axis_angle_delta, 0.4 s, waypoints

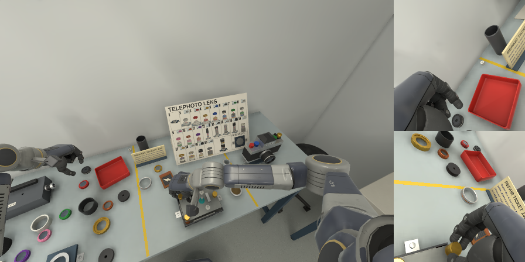R 382 26 73, 0 -1 -100, 47 89 0, 12, tips 15 33 124, 24 61 125, 6 59 125, -10 42 56, -22 42 51. L 482 398 193, 0 0 -100, -99 17 0, 21, tips 15 -22 125, 15 -72 126, 6 -44 74, -10 -40 66, -21 -39 60. Base. Camera 114 -8 702, 70 -8 -71, -11 -99 0

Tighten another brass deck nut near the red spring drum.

right position: 0.0 0.0 0.1; rotation: -0.01 0.01 -1.00 11.8; gripper: 0.0; thumb: 0.3 2.9 -1.2; index: -0.2 -1.4 -0.5; middle: 0.0 -1.4 -0.6; ring: 0.0 0.0 0.0; little: 0.0 0.0 0.0
left position: -0.1 0.1 0.0; gripper: 2.0; thumb: 0.0 0.0 0.0; index: 0.0 0.0 0.0; middle: 0.0 0.0 0.0; ring: 0.0 0.0 0.0; little: 0.0 0.0 0.0
base: 0.0 0.0 0.0
